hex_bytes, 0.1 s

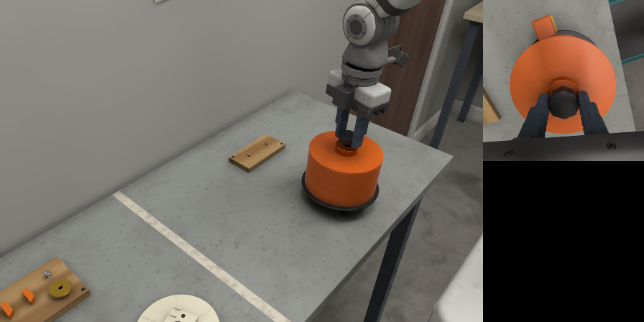R 213 473 711, 0 100 0, 55 0 -84, 34. Base. Camera 632, 1 60 80, 100 -1 0

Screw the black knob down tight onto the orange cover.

8008008007FE7FEADBC7C800800800
